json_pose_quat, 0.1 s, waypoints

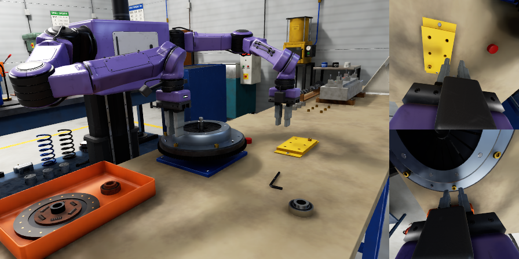R 410 -108 126, 0 0 -100, 100 3 0, 22. L 568 273 90, -1 -1 -100, -100 -2 1, 22. Base. Camera 997 -664 361, -65 71 -28, 75 66 -5
{"right": {"position": [0.410, -0.108, 0.126], "rotation": [0.000, 0.698, 0.716, -0.001], "gripper": 0.022}, "left": {"position": [0.568, 0.273, 0.090], "rotation": [0.006, 0.716, -0.698, -0.001], "gripper": 0.022}, "base": [0.000, 0.000, 0.000]}

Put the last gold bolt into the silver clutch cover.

{"right": {"position": [0.410, -0.108, 0.125], "rotation": [-0.001, 0.699, 0.715, -0.001]}, "left": {"position": [0.631, 0.328, 0.069], "rotation": [-0.001, 0.711, -0.703, 0.000]}, "base": [0.000, 0.000, 0.001]}
